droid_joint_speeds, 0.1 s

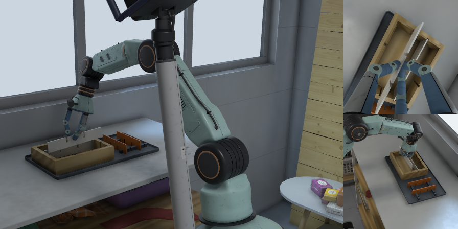R joints -4 28 72 22 70 -3, 559 124 944, -1 36 -93, 100 -1 -2, 0, tips 0 -9 146, 5 5 145, -5 5 146. Torso joints 156. Base. Camera -908 990 1515, 71 -65 -28, -67 -74 2

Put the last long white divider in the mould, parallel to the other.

[0.00, 0.02, 0.02, 0.00, -0.04, -0.02, 0.79, 0.000, 0.000, 0.000, 0.000, 0.000, 0.000, 0.000, 0.000, 0.000, 0.000, 0.000, 0.000, 0.00]
